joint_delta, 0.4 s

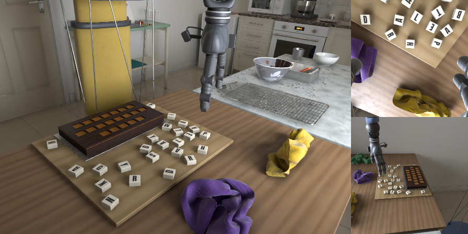R joints 90 25 -111 80 -69 3 19, 871 -136 214, 1 0 -100, -60 80 0, 147, tips 0 -85 177, 15 84 179, -15 84 179. Torso joints 885. Base. Camera 1334 -627 475, -69 56 -46, 61 79 4

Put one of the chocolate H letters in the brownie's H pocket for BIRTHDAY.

R477495496485516488491472t500512500i500483500m500483500 B500500500
